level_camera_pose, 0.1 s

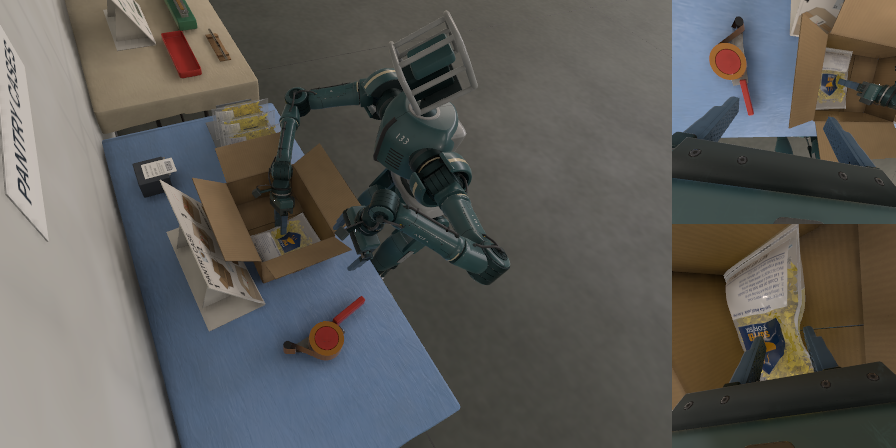R -70 1164 808, 2 86 -51, -40 47 79, 50. L 121 880 564, -30 95 7, -34 -18 93, 110. Base. Camera 1240, 9 81 58, 99 -11 0
R482791452502586449460547579050 L530720391470595507466482593110 B500500500

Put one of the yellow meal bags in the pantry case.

R481783455499589454458541581050
